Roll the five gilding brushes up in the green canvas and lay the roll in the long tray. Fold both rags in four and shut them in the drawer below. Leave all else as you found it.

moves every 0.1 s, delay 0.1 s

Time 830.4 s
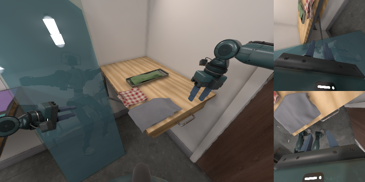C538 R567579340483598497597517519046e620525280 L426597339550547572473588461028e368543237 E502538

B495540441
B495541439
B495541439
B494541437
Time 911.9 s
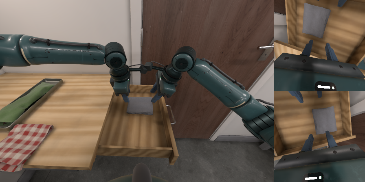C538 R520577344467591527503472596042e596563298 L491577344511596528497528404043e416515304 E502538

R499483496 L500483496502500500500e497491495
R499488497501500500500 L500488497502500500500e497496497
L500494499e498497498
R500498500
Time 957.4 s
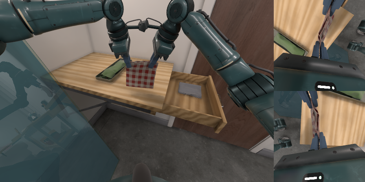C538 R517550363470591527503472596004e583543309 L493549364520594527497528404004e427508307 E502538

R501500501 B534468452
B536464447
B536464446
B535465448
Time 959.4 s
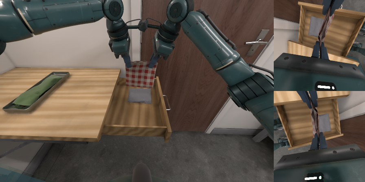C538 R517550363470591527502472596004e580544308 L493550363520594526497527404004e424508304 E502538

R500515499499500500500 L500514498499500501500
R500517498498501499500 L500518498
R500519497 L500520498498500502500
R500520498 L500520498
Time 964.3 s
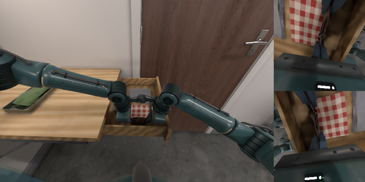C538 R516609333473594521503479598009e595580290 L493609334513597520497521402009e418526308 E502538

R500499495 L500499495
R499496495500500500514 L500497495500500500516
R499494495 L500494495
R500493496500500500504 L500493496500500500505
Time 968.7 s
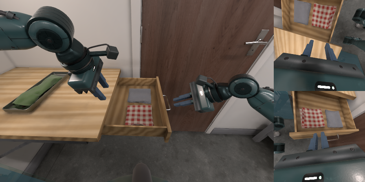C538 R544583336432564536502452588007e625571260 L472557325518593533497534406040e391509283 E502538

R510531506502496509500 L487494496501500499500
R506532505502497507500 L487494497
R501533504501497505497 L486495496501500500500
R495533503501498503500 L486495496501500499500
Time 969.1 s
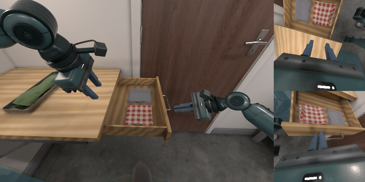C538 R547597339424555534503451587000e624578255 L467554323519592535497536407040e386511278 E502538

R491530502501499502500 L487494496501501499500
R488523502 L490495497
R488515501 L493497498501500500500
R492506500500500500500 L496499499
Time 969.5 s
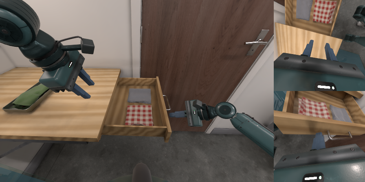C538 R543606340422553534503450586000e621583255 L462553322521591536497537407040e382514273 E502538

R497502500 Le499497496
hold
hold
R497499499 L500500500
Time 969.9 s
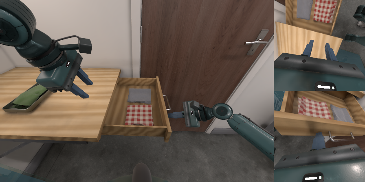C538 R542607340422553534503450586000e620584255 L462552322520591536497537407040e382513272 E502538

R494499499
R493500499
R493500500
R492499501
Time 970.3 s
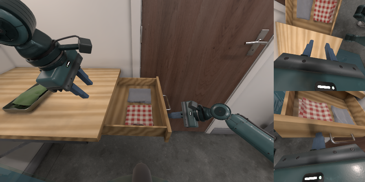C538 R540607339423554534503450587000e619584256 L462552322520591536497537407040e382513273 E502538

R488499501
R482499501500499501500
R478499501
R475499501
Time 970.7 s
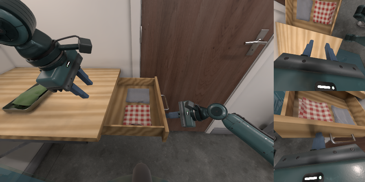C538 R535607339423554533502450587000e617585258 L462552322520591536497537407040e382513273 E502538

R472499502
R467499502
R465499502
R462499502
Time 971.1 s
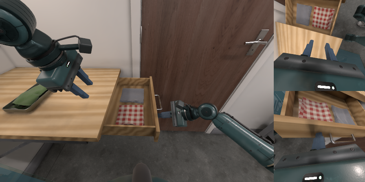C538 R527607340423554533502450587000e614588261 L462552322520591536497537407040e382513273 E502538

R461499502
R461499501
R461499501
R460499501
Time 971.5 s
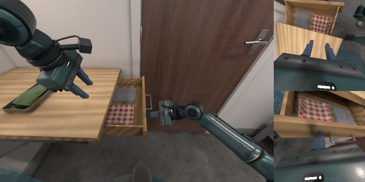C538 R511607340423554533503450587000e604593269 L462552322520591536497537407040e382513273 E502538

R460499501
R460498501
R460498501
R461498501
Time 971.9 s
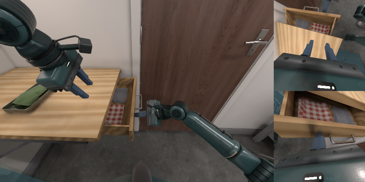C538 R497607341423554533502450587000e594596275 L462552322520591536497537407040e382513273 E502538

R462498501
R464498501
R466498501
R469498501
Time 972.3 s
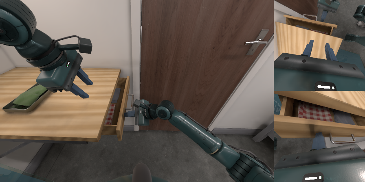C538 R485607341423554533502450587000e584598279 L462552322520591536497537407040e382513273 E502538

R472498500
R475498500
R477498500
R481498500
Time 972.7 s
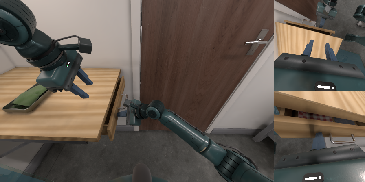C538 R477607341423554533502450587000e579598281 L462552322520591536497537407040e382513273 E502538

R483498500
R486498500
R489498500
R492498500
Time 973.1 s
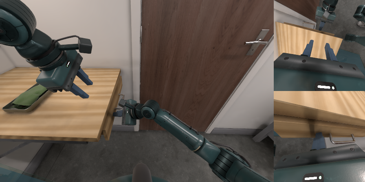C538 R473607342423554533502450587000e574598282 L462552322520591536497537407040e382513273 E502538

hold
hold
R493498500
R492498500
R490498500
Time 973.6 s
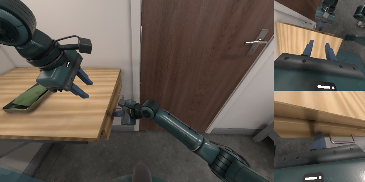C538 R472607342423554533502450587000e574598282 L462552322520591536497537407040e382513273 E502538

R490498500
R489498500
R489498500
R489498500
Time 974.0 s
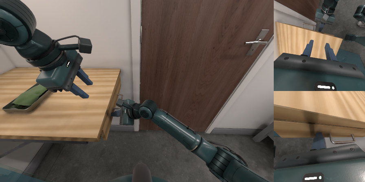C538 R470607342423554533502450587000e572598283 L462552322520591536497537407040e382513273 E502538

R490498500
R490498500
R489498500
R489498500
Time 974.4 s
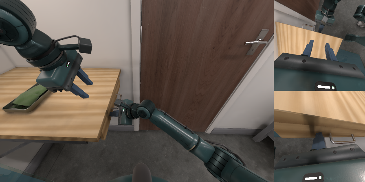C538 R468607342423554533502450587000e570598283 L462552322520591536497537407040e382513273 E502538

R490498500
R491498500
R491498500
R490498500
R488498500
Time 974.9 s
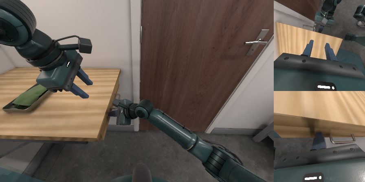C538 R467607342423554533502450587000e569598284 L462552322520591536497537407040e382513273 E502538

R499500500500500500500
R499499500500500501500
hold
hold
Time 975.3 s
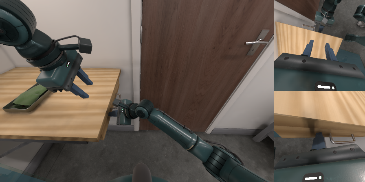C538 R467607342423554533502451587000e570598284 L462552322520591536497537407040e382513273 E502538

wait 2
R506497498
R514496497500500501507
R525494497
R530491496500500500516
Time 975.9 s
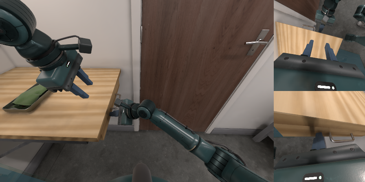C538 R471606341422554533503451587003e575598282 L462552322520591536497537407040e382513273 E502538

R532487494
R531483493500499500515
R530481493500500500500
R529480493500501499516
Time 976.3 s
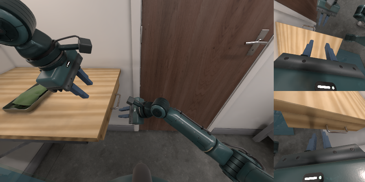C538 R484600338422554533502450587028e587596280 L462552322520591536497537407040e382513273 E502538

R527478492499502496500
R526476491499503493518
R525477490499504492500
R526477490499504492518
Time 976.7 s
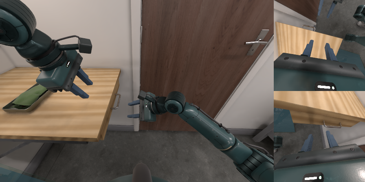C538 R496590335427559535502451587054e595590281 L462552322520591536497537407040e382513272 E502538

R525476491498504493500
R524476491498504493511
R520481492499504494500
R514487495499502495500
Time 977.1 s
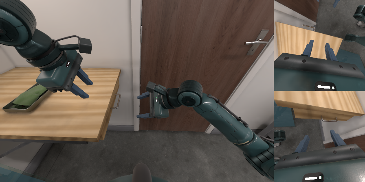C538 R506580331436567538503452588075e600583284 L462552322520591536497537407040e382513273 E502538

R507493498
R502497499500500499500
hold
hold
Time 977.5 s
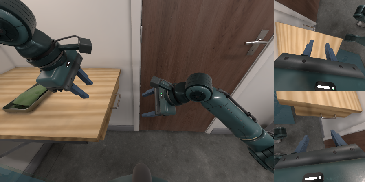C538 R509578330439569539503453588075e600581285 L462552322520591536497537407040e382513273 E502538

hold
hold
hold
hold
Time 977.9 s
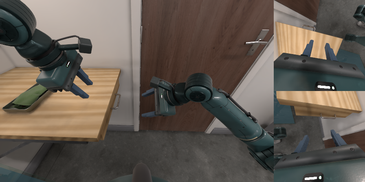C538 R509578330439569539502453588075e600581285 L462552322520591536497537407040e382513273 E502538

hold
hold
hold
hold
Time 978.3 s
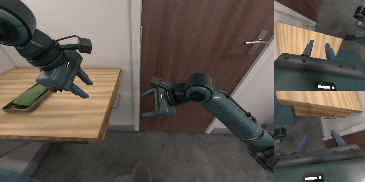C538 R509578330439569539502453588075e600582285 L462552322520591536497537407040e382513273 E502538

done
